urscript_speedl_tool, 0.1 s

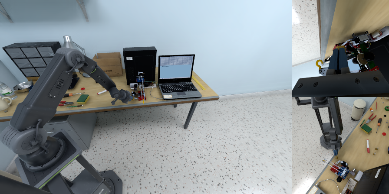R -127 576 667, 44 72 53, -56 -25 79, 1. Camera 636, 0 64 77, 100 0 0

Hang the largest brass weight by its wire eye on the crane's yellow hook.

speedl(in_tool([-0.002, 0.002, 0.017, 0.01, -0.26, 0.44]), a=5)
rq_move(255)
